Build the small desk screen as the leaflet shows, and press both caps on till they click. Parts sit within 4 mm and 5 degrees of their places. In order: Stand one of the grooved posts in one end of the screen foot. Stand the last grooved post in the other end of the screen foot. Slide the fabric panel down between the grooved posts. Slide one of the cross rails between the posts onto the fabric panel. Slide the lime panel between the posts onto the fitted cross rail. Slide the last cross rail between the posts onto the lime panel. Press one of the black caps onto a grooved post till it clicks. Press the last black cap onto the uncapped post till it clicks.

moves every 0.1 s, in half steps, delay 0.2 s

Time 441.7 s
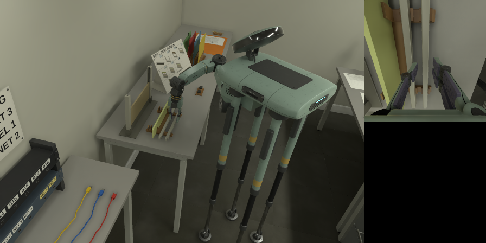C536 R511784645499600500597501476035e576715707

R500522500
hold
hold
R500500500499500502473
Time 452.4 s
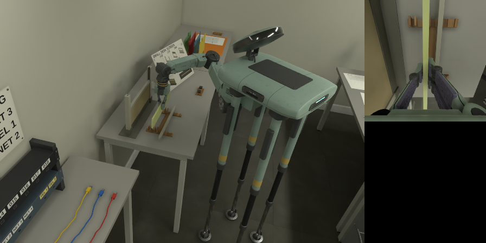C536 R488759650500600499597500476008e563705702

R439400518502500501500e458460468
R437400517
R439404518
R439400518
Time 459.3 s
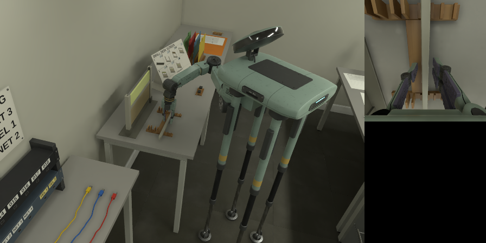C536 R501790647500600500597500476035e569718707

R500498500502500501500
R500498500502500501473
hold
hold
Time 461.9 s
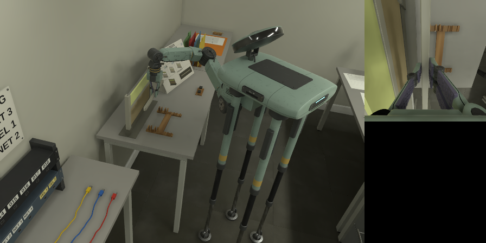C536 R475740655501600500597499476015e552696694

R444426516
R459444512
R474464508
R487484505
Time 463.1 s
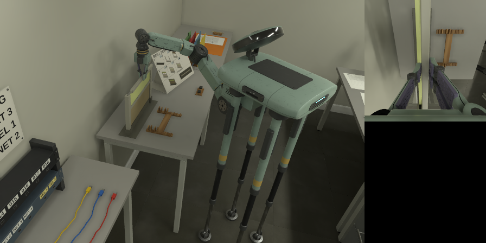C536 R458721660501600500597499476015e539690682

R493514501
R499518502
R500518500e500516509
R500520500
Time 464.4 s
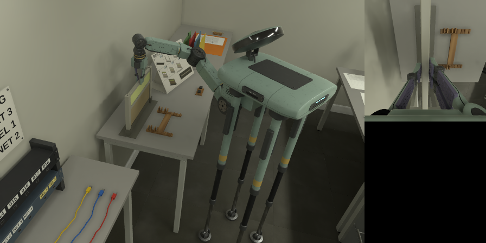C536 R455728661500600501597500476015e538694683

hold
hold
hold
hold
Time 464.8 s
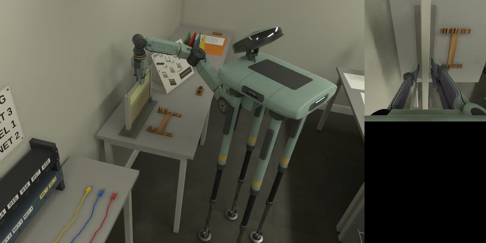C536 R455729661500600501597500476033e538695683

R500498500
R500486500
R504470502500500500512
R517450512
R534442527
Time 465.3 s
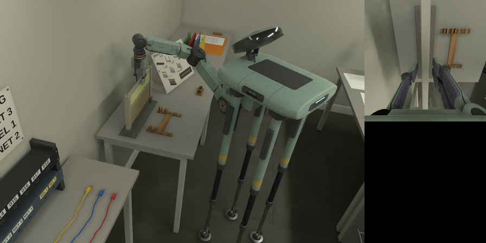C536 R455727661500600501597500476033e538693683

R559466549
R576504565
R585528574
R588530573
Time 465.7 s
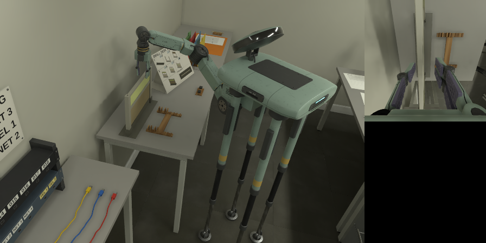C536 R465720669500600501597500476045e548690688

R587528570
R587528570e588528542
R588530573
R586530572
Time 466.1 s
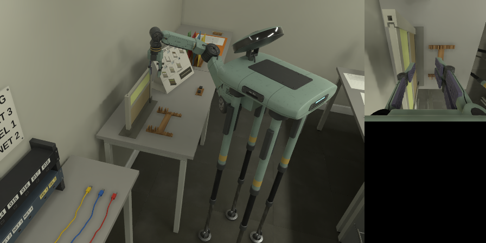C536 R481725683499600501597501476045e567694698

R586528572
R588528573499500497500
R587528570
R585528569e589506499
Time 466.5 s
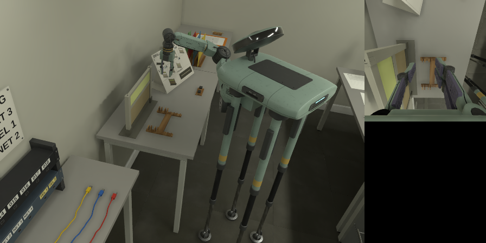C536 R501732699500600501597500476045e586700704

R585528569e589502492
R586528572
R586530572
R588530573e575512486
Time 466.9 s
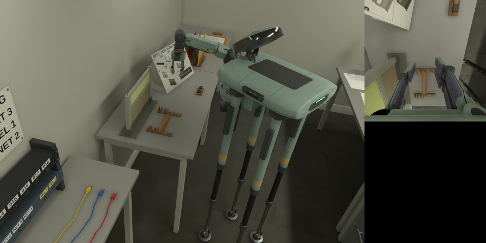C536 R516737712500600500597500476045e604702703

R585528569500500500500e569498479
R587528570
R583536569
R581548568
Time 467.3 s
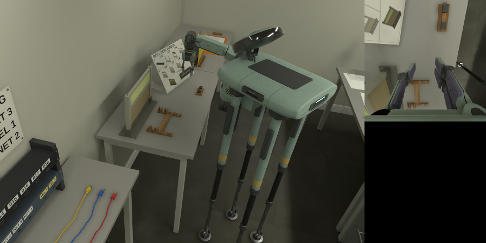C536 R534743727500600500597500476045e618704700

R575562563
R564574553
R552590541
R541602532
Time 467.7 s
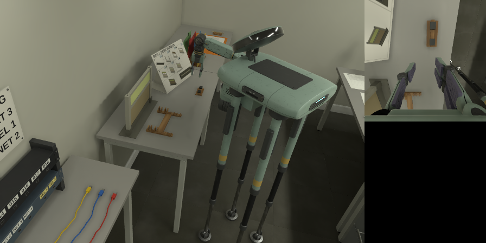C536 R549753740500600500597500476045e628712698

R524606520500500500500
R513600510
R505576504
R502550501
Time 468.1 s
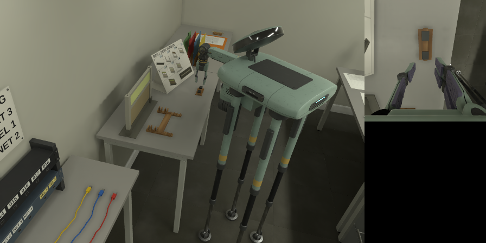C536 R557776746500600499597500476045e632722698

R500522500
hold
hold
hold
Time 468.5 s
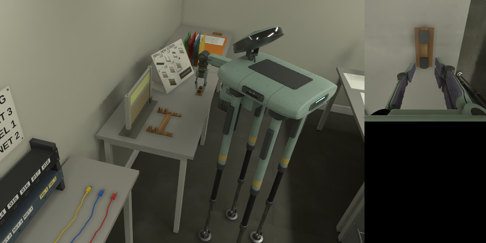C536 R557783747500600500597500476046e633726698

hold
R498512499
R497524501
R496530500
R497526501
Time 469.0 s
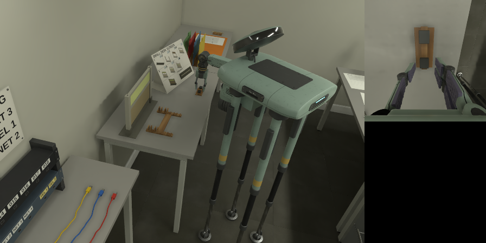C536 R557786747500600500597500476045e633727698

R498518499
hold
hold
R499498502500500500467
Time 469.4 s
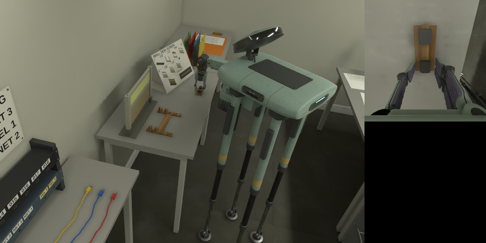C536 R556789747500600500597500476046e633729699

hold
R500500500
hold
hold
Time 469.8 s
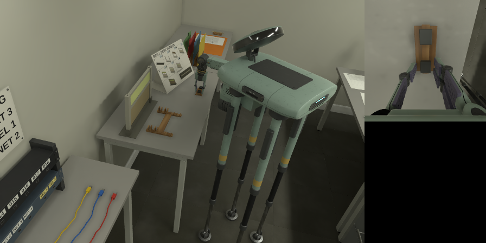C536 R556789747500600500597500476032e632728699

hold
hold
hold
hold
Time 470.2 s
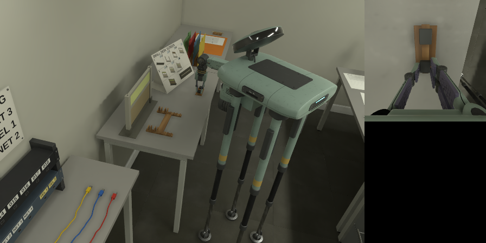C536 R556789747500600500597500476023e633728699

hold
R500486500
R498468499
R491438496e496476500
R478420490
R452418480
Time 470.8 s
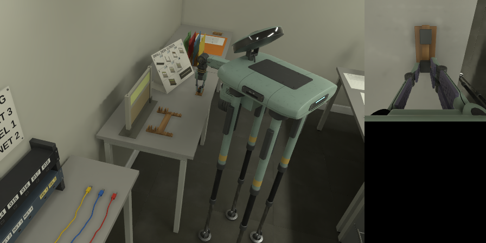C536 R556784747500600500597500476023e632726699

R430428470
R415434464
R413436460
R414438461
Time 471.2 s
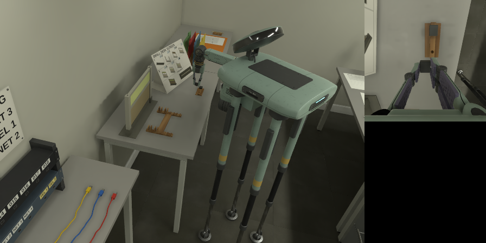C536 R543767741500600500597500476023e623717702

R414440463
R412438462
R411438459
R414438461
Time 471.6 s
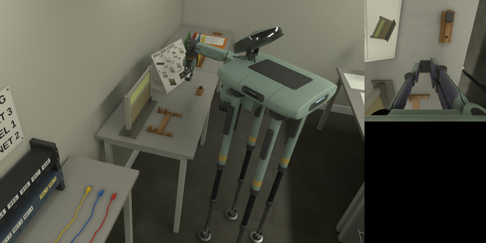C536 R527756734500600500597500476023e609709705

R412436462
R414438463e415470499
R412438462e413472493
R412438462e409470487
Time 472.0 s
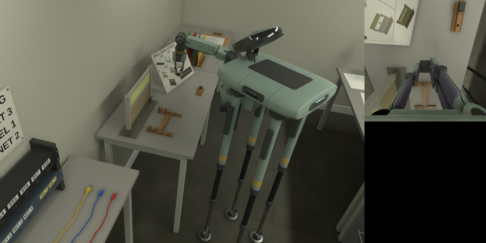C536 R510743726500600499597499476023e593702705

R413440460502500501500
R411438459
R413438460
R414440463
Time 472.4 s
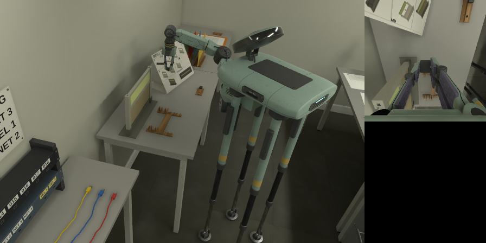C536 R492730717500600500597500476023e574696701

R414440463
R419456465
R427476467
R453502478
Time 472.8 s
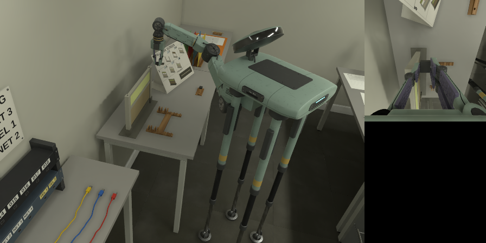C536 R474717709500600500597500476023e553691691

R478520490
R497520501
hold
hold
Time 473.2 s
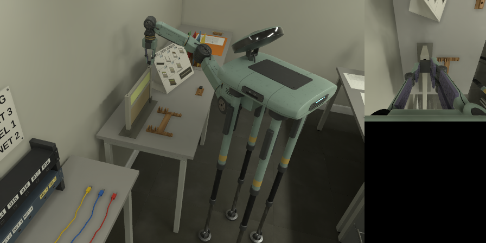C536 R466718706500600500597500476023e548692689

R498500499
hold
R499506502
R498512504
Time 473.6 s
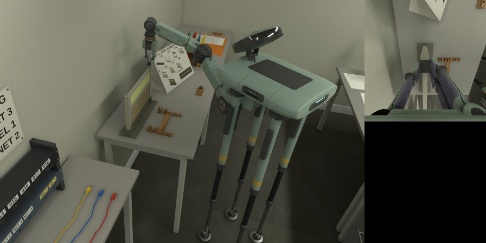C536 R466719706500600500597500476023e548692689

R500516504498500499500
R499516502
R500514500
R500514500
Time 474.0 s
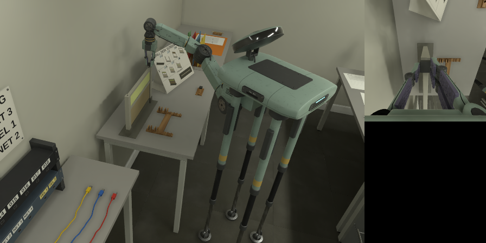C536 R466721706500600500597500476023e548693690

R500512500
R500510500
R500512500
R500514500
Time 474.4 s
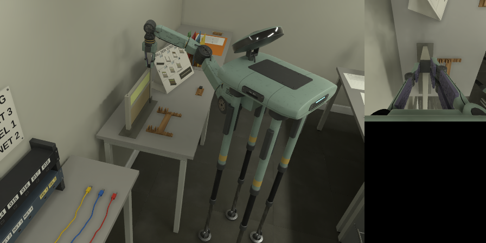C536 R466723706500600500597500476023e549694691

hold
hold
R497508501
R497502501
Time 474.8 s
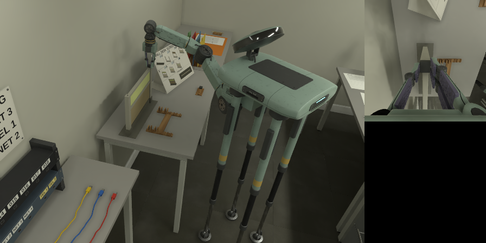C536 R466723706500600500597500476023e549694691

hold
hold
hold
R500502500500500500523
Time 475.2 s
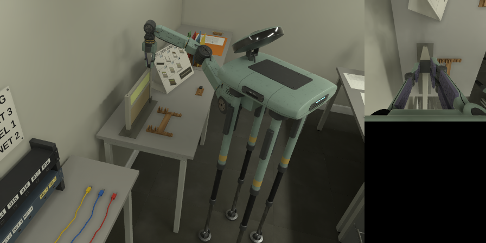C536 R466723706500600500597500476023e549694690

hold
hold
hold
hold
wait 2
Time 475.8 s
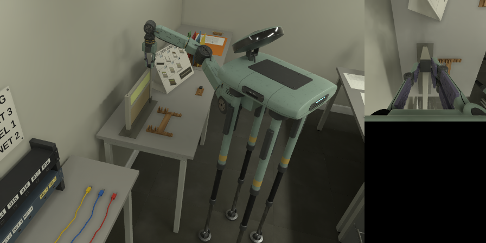C536 R466724706500600500597499476033e549694691

hold
R499492502
R499476502
R512468508
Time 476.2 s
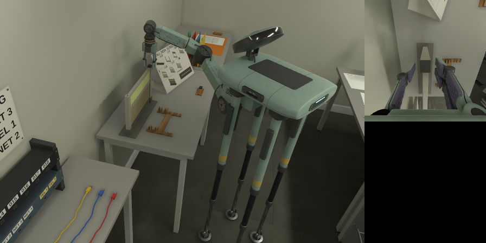C536 R466723706500600500597500476046e549694690

R537470519
R561496535
R578528546
R581554548
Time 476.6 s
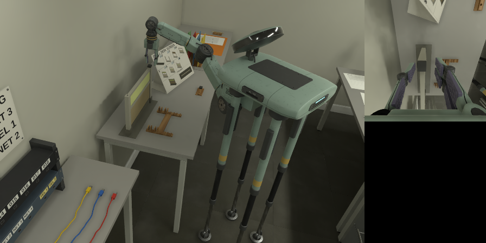C536 R472718710500600500597500476046e554691692

R586564552
R585562550
R585564550e589538532
R585562550
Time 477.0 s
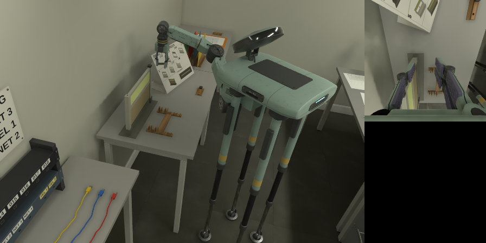C536 R489730720500600500597500476046e573696701

R583562549
R583560549
R584562547
R585564550
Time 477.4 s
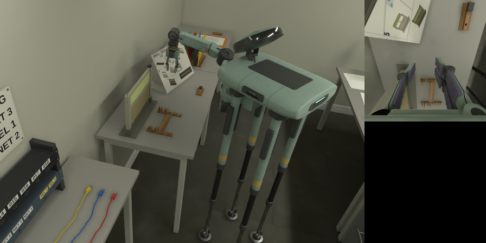C536 R506743731500600500597500476046e590703705

R587564551
R583560549
R587562551500500500500
R585562550
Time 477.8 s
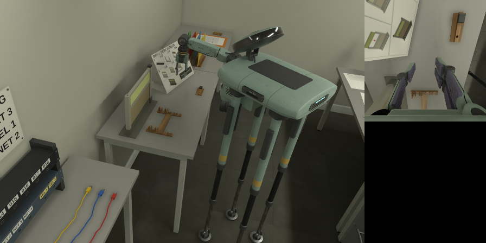C536 R526757742500600500597500476046e605710706

R583562549
R583562549
R583560549e545540492
R585560550
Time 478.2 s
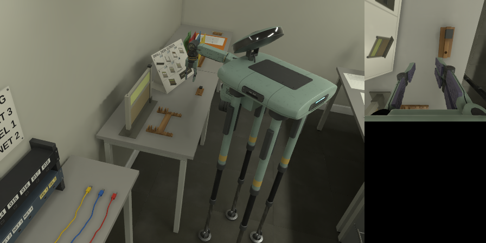C536 R541769751500600499597500477046e617718704

R580560545
R566550539
R545534527
R527520517
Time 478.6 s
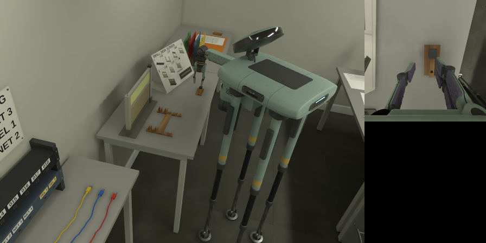C536 R557780761500600499597500476046e625725702

hold
R502500501
hold
hold
